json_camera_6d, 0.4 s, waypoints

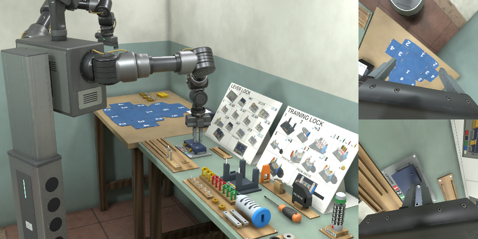R 87 95 2135, 0 95 31, 98 -7 21, 15. L -380 -328 2430, 0 95 31, -77 -20 61, 110. Base. Camera 1609, 0 -95 -31
{"right": {"position": [0.087, 0.095, 2.135], "rotation": [-0.220, -0.307, 0.926, 0.975, -0.065, 0.210], "gripper": 0.015}, "left": {"position": [-0.380, -0.328, 2.430], "rotation": [-0.640, 0.240, -0.730, -0.768, -0.200, 0.608], "gripper": 0.110}, "base": [0.000, 0.000, 0.000]}

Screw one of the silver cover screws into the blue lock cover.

{"right": {"position": [0.086, 0.096, 2.135], "rotation": [-0.906, -0.134, 0.401, 0.423, -0.287, 0.860], "gripper": 0.015}, "left": {"position": [-0.380, -0.327, 2.430], "rotation": [-0.640, 0.241, -0.729, -0.768, -0.200, 0.608], "gripper": 0.110}, "base": [0.000, 0.000, 0.000]}
